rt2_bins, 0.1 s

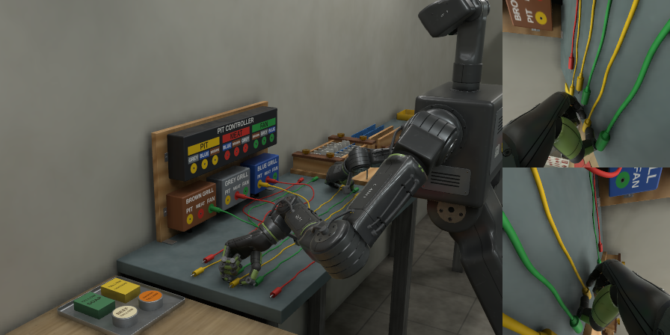R 490 -414 2, 1 -70 -71, 100 1 0, 9, tips 17 30 106, 18 64 108, 6 44 74, -10 40 66, -22 39 59. L 418 394 3, -7 70 -71, -99 0 10, 9, tips 21 -30 106, 18 -64 107, 7 -44 74, -10 -41 66, -21 -39 60. Base. Camera -276 1438 653, 50 -82 -28, -85 -52 0

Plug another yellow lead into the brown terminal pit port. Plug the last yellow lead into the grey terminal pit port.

0 128 128 128 128 128 128 232 128 128 128 128 128 128 128 128 128 128 128 128 128 128 128 129 128 127 128 122 128 232 127 128 128 128 128 128 128 128 128 128 128 128 128 128 128 128 128 128
